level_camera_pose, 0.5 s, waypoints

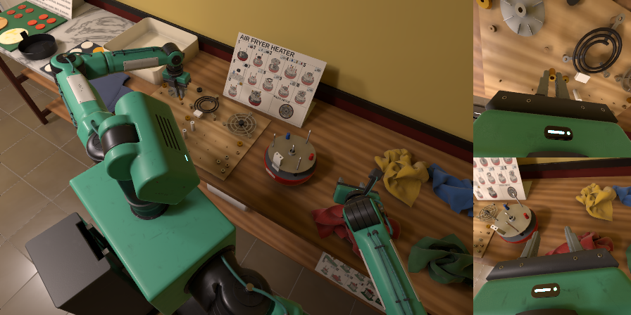R 356 786 466, 23 59 77, 96 0 -29, 52. L -244 932 1015, 0 100 1, 93 0 -38, 14. Base. Camera 1887, 1 81 58, 100 -1 0
R589696367523559577596500471052 L439733504500600501593500462014 B500500500

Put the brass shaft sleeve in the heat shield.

R589697367 L476713479500600500592500462000
